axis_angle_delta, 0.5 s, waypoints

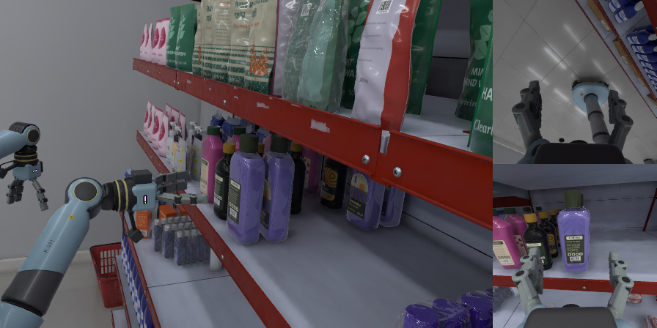R 488 -415 1253, 77 -64 0, -64 -77 -1, 104. L 614 241 1033, 0 0 -100, 0 -100 0, 104. Camera -275 -827 1546, 90 36 -26, 38 -92 7

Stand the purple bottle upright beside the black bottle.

done
